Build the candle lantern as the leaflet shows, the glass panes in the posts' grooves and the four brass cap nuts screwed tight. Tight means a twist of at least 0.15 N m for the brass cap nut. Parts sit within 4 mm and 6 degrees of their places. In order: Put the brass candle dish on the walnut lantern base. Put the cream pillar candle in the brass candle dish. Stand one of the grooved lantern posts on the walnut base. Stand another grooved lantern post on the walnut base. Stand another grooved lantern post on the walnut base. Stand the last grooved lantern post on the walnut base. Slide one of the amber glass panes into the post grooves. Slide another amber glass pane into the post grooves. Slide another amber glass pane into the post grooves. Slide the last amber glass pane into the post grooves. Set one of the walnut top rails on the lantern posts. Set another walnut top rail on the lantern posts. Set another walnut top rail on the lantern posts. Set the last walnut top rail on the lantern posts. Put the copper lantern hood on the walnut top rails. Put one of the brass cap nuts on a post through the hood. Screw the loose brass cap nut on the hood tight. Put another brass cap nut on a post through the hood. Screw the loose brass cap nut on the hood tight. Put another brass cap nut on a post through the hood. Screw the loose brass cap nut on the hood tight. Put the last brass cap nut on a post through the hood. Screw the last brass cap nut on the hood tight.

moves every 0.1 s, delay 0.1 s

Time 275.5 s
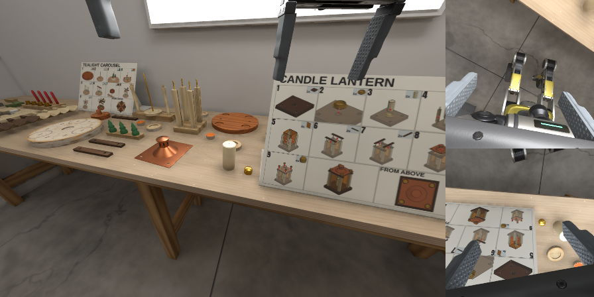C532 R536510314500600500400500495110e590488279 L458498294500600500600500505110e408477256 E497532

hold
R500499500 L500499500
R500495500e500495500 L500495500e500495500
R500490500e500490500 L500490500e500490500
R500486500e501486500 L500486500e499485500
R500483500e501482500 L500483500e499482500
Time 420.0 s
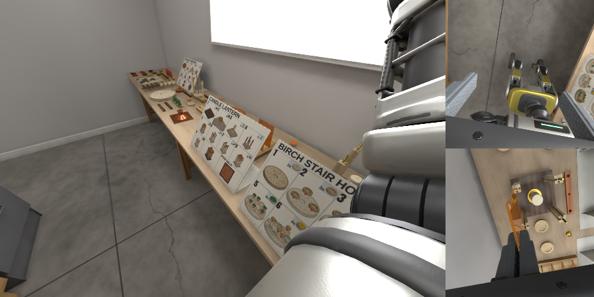C540 R638544344500600500418500443003e569492320 L430496263500600500582500557110e407475203 E465540

hold
hold
R496508506
R492518510
R493526509
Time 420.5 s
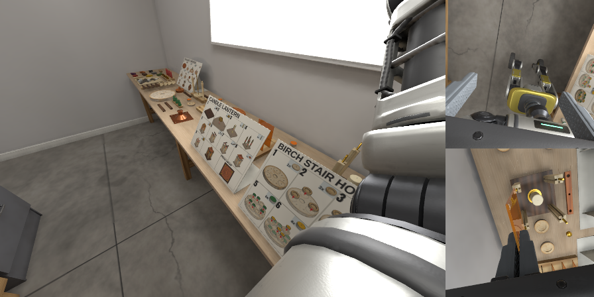C540 R636546346500600500418500443003e568493321 L430496263500600500582500557110e407475203 E465540

R496529505
R499525501
R500517500
R500508500
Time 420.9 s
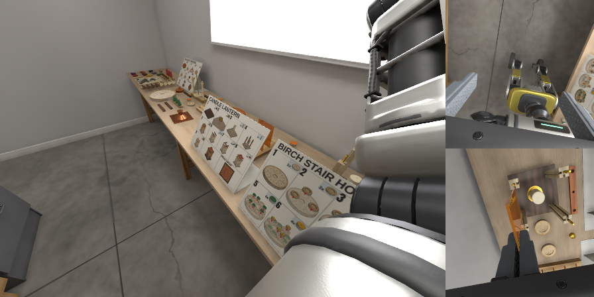C540 R635557347500600500418500443003e567496324 L430496263500600500582500557110e407475203 E465540

hold
hold
hold
R500500500
R499501500
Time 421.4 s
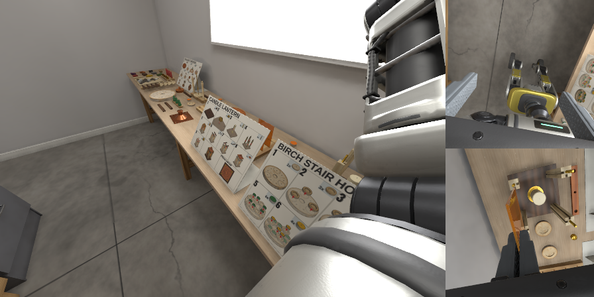C540 R635559347500600500418500443003e567496324 L430496263500600500582500557110e408475203 E465540

R499502499500501500500
R500503500
R500504500
R500504500
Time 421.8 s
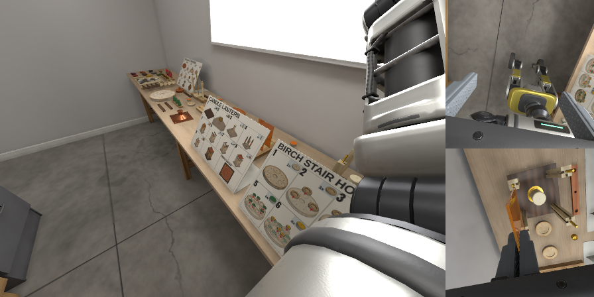C540 R635560347500600500418500443003e567497324 L430496263500600500582500557110e408475203 E465540

R500504500
R500504499
R500505499
R500505500
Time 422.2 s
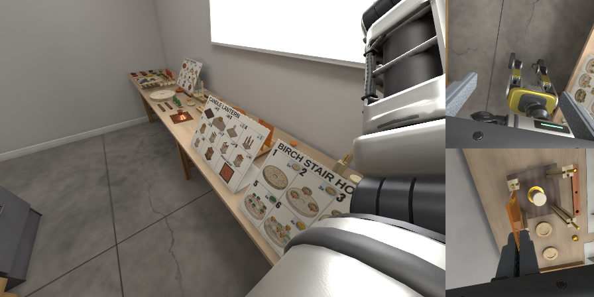C540 R635562347500600500418500443003e567498325 L430496263500600500582500557110e408475203 E465540

R500504500
R500504500
R500503500
hold
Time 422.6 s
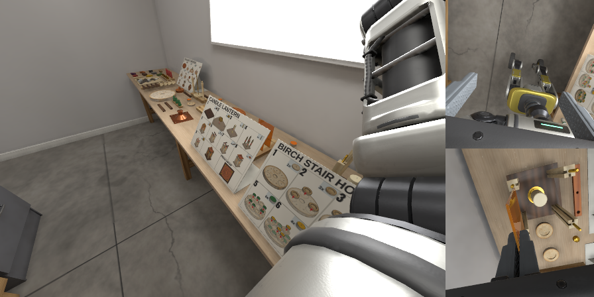C540 R635564347500600500418500443003e567498325 L430496263500600500582500557110e408475203 E465540

hold
hold
R500508500
R500516500
R500522500
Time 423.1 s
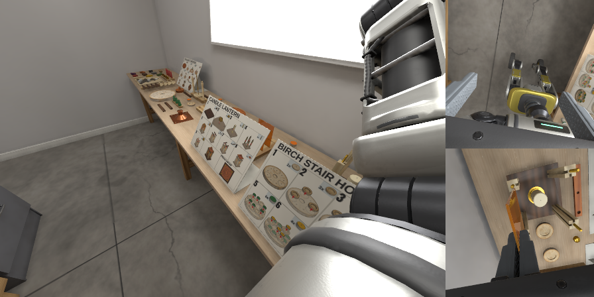C540 R635567347500600500418500443003e567500326 L430496263500600500582500557110e408475203 E465540

R499524500
R499524500
R500524500
R500525499
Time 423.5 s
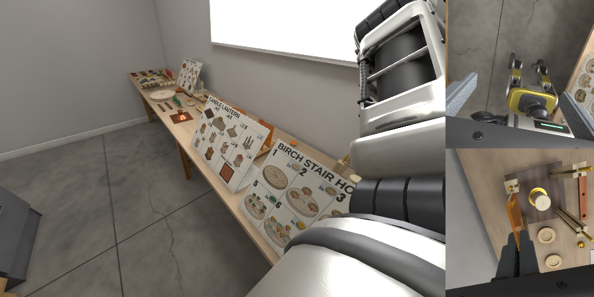C540 R635577347500600500418500443003e568503327 L430496263500600500582500557110e408475203 E465540

R500525500e506507501
R500524500
R500524500
R500524500
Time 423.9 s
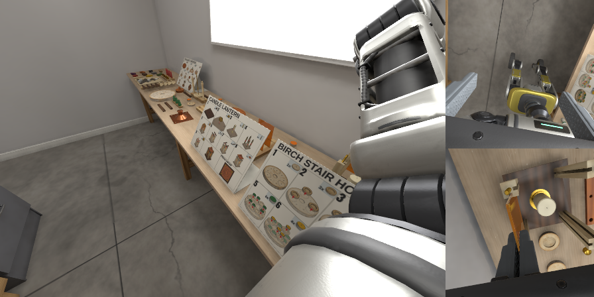C540 R635588347500600500418500443003e571507328 L430496263500600500582500557110e407475203 E465540

R500524500
R500522500
R500519500
R500513500
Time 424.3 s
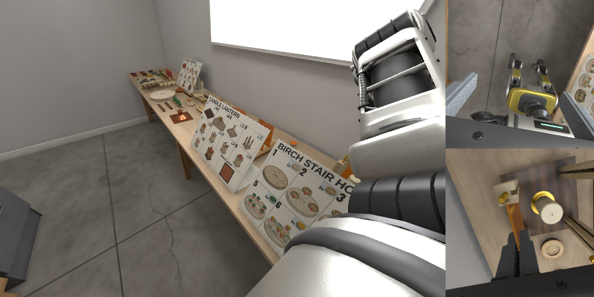C540 R635598347500600500418500443003e573512329 L430496263500600500582500557110e407475203 E465540

R499508500
hold
hold
hold
